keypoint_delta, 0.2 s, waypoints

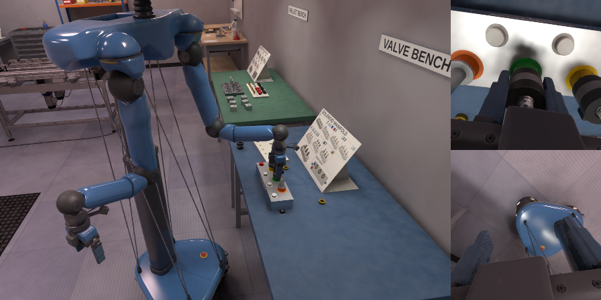R -486 806 685, 0 100 0, -86 0 50, 94. L 228 862 1194, 0 100 0, -7 0 100, 42. Base. Camera 959, -2 52 86, 100 3 0

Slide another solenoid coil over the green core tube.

R500500500 L500501500499500518502501482 B500499501
